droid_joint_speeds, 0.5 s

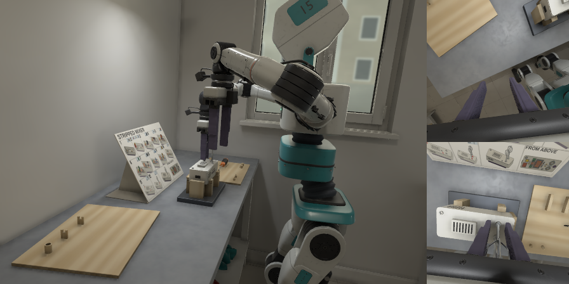R joints 101 28 -105 97 -81 79 69, 461 -106 157, -1 1 -100, -4 -100 -1, 33. L joints 133 74 -106 124 -66 104 33, 323 317 308, 0 -1 -100, -31 -95 1, 55. Torso joints 374. Base. Camera 167 1175 486, 19 -96 -20, -98 -21 6

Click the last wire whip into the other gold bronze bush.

[0.06, 0.01, 0.04, 0.00, 0.06, 0.07, -0.01, 0.65, 0.00, 0.00, 0.00, 0.00, 0.00, 0.00, 0.00, 0.57, 0.000, 0.000, 0.000, 0.000]
